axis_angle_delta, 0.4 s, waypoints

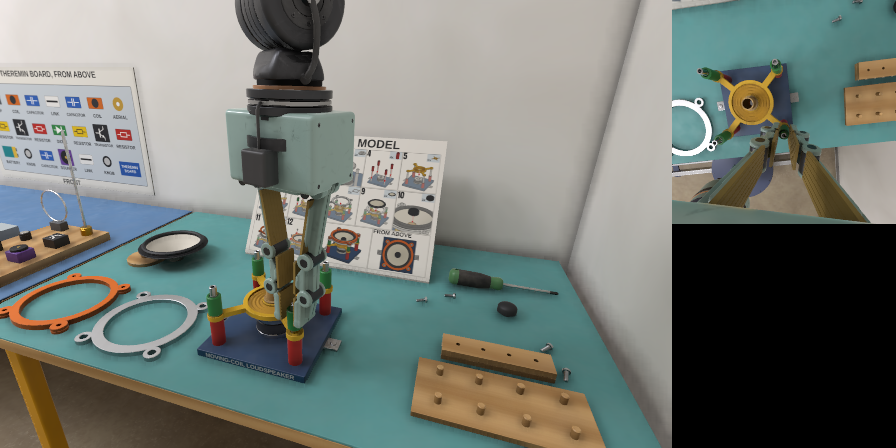R 470 -396 108, 0 1 -100, -26 -97 0, 18. Camera 96 -565 375, 89 27 -36, 30 -95 2

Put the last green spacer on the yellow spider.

position: 0.0 0.0 -0.7; rotation: -0.93 -0.36 -0.02 0.4; gripper: 1.2
